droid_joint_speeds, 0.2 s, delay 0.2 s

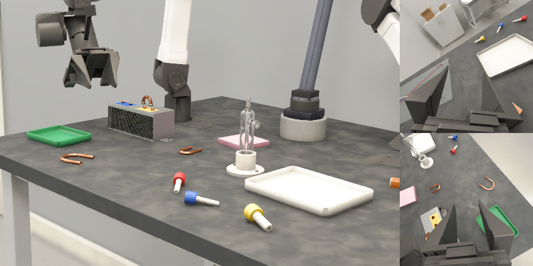R joints -33 -6 129 61 44 84, 325 -289 126, 35 62 -70, 88 -48 2, 50. L joints -57 -48 172 14 27 95, 280 322 114, 91 -24 -34, -40 -69 -60, 75. Camera 1275 633 362, -79 -56 -25, -59 81 2

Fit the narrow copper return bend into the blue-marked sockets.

[0.75, 0.30, -0.36, 0.14, 0.42, -0.54, 0.33, 0.00, 0.00, 0.00, 0.00, 0.00, 0.00, 0.00]
